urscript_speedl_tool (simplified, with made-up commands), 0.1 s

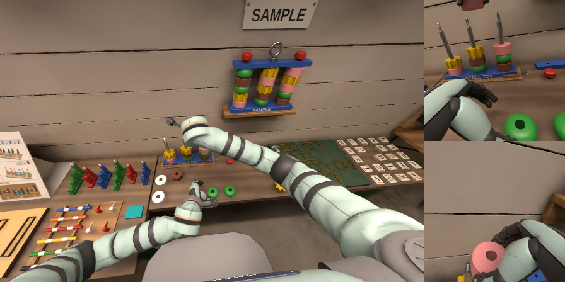R -91 411 420, -50 82 27, 48 0 88, 44, tips 13 10 105, 18 66 105, 3 67 105. L -24 578 244, 49 82 30, 52 1 -85, 61, tips 13 -3 105, 17 -76 106, 4 -76 105. Base. Head -6 46. Camera 633, 0 74 67, 100 0 0

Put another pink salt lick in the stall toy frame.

right: speedl(in_tool([0.076, -0.004, 0.071, -0.07, 0.06, 0.05]), a=5)
right: rq_move(162)
right: set_thumb([0.000, 0.000, 0.000])
right: set_index([0.000, 0.000, 0.000])
right: set_middle([0.000, 0.000, 0.000])
left: speedl(in_tool([0.000, 0.000, 0.000, 0.00, 0.00, 0.00]), a=5)
left: rq_move(62)
left: set_thumb([0.000, 0.000, 0.000])
left: set_index([0.000, 0.000, 0.000])
left: set_middle([0.000, 0.000, 0.000])
set_base([0.000, 0.000, 0.00])
set_head([0.00, 0.00])
